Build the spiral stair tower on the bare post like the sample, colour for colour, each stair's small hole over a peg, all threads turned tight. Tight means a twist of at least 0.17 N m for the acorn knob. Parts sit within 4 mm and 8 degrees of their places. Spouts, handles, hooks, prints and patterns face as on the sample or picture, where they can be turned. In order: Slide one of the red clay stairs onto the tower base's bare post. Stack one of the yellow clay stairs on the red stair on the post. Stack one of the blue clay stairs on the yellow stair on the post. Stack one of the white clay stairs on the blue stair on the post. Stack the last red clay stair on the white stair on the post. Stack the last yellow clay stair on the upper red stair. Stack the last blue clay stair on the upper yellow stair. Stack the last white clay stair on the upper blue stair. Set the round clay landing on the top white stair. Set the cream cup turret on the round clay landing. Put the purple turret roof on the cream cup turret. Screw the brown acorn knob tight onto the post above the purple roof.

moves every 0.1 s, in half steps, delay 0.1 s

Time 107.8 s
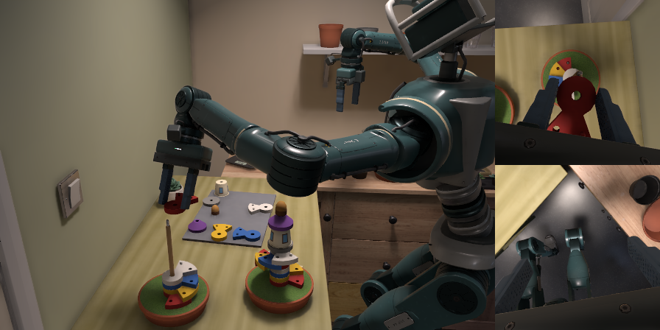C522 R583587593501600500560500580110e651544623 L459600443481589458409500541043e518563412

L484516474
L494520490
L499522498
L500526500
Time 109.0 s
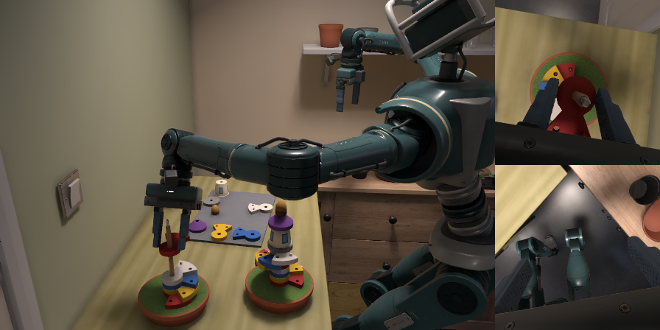C522 R583587593501600500560500580110e651544623 L457622438492588454401500516043e517566413

L501544502502474499500
L501540502502482499500
L501534502500490500500
L500526500
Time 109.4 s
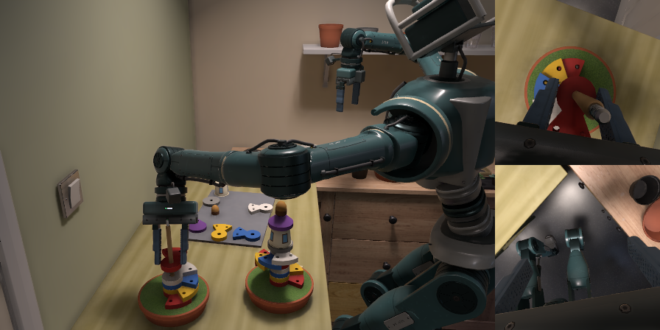C522 R583587593501600500560500580110e651544623 L458631438501589453400500499043e514568417

L500518500
L500514500
L500510500
L500508500
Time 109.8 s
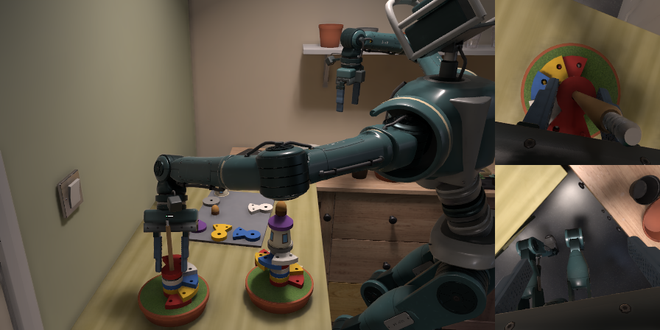C522 R583587593501600500560500580110e651544623 L457635438501588453400500498043e513569418

L500506500
L500504500500500500516
hold
hold
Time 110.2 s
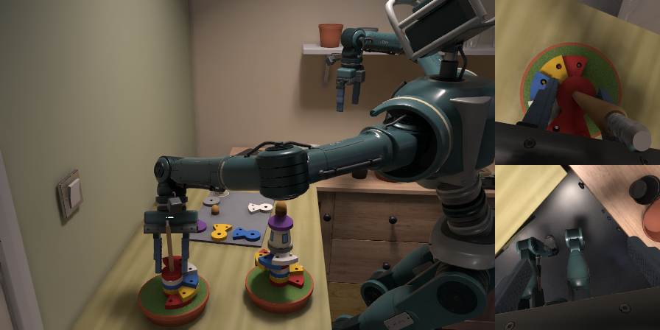C522 R583587593501600500560500580110e651544623 L457636438501588453400500498049e513569418

hold
hold
hold
L500486503500502500500
L502470506500506500500
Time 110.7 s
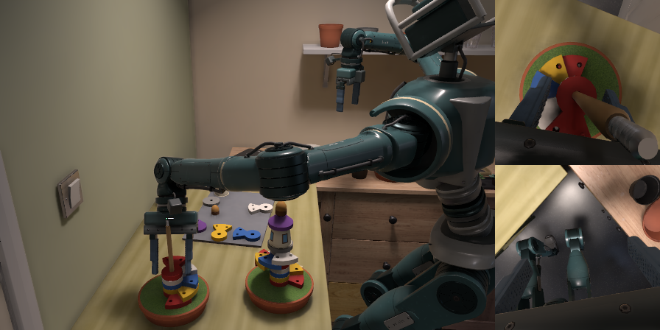C522 R583587593501600500560500580110e651544623 L457636438501588453400500498059e513569418

L507450518500516500500
L512438529500524500500
L518448543500532500500
L522466554500536500533
